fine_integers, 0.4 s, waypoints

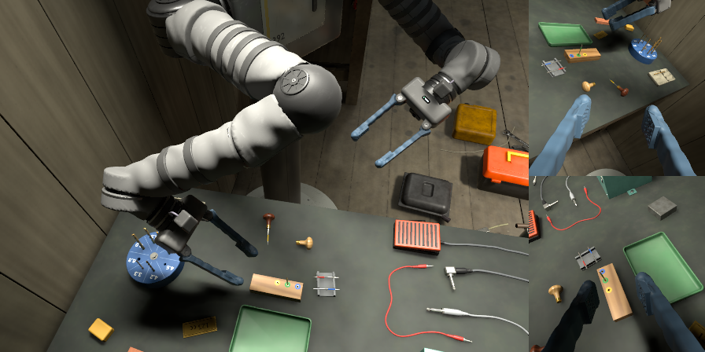R 421 -402 135, 65 38 -65, 44 -89 -8, 44. L 403 -51 189, -15 -87 -46, -96 1 29, 60. Camera 716 -502 806, -52 31 -80, 60 79 -8
42114,-40245,13452,-25848,-5568,-11508,4385,40322,-5069,18888,16102,-13709,6512,6044

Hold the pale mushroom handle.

43895,-37062,12610,-25461,-6763,-11308,4384,41377,-17759,12520,10717,-17282,5742,6043
